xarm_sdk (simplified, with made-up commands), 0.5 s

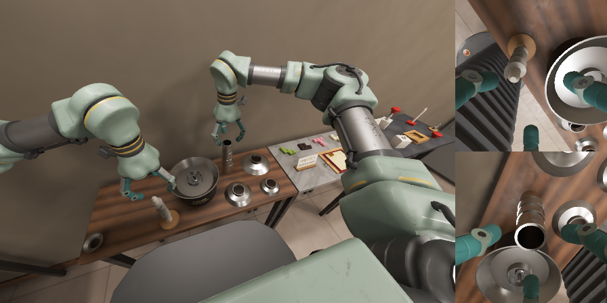R 530 -159 222, 0 0 -100, -100 0 0, 68, tips 0 -42 147, 36 21 147, -36 21 147. L 389 103 225, 0 0 -100, 100 0 0, 73, tips 0 44 147, 39 -22 147, -39 -22 147. Base. Camera 104 -25 606, 66 -21 -72, -30 -95 0
right.set_servo_cartesian([530.4, -159.1, 221.9, 179.9, 0.0, -90.3])
right.set_gripper_position(405)
right.move_thumb(0.0, -41.9, 146.8)
right.move_index(36.2, 21.0, 146.8)
right.move_middle(-36.2, 21.0, 146.8)
left.set_servo_cartesian([389.2, 103.2, 225.1, 179.8, 0.1, 89.9])
left.set_gripper_position(437)
left.move_thumb(0.0, 44.4, 146.6)
left.move_index(38.5, -22.2, 146.7)
left.move_middle(-38.7, -22.4, 146.8)
base.move(0.0, 0.0, 0.0)

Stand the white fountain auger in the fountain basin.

right.set_servo_cartesian([530.6, -159.1, 221.8, 179.9, -0.1, -90.3])
right.set_gripper_position(409)
right.move_thumb(0.0, -41.5, 146.6)
right.move_index(36.8, 20.9, 146.8)
right.move_middle(-36.8, 20.9, 146.8)
left.set_servo_cartesian([373.3, 122.7, 218.1, 180.1, -0.2, 89.9])
left.set_gripper_position(441)
left.move_thumb(0.0, 44.5, 146.6)
left.move_index(38.8, -22.5, 146.7)
left.move_middle(-39.1, -22.3, 146.8)
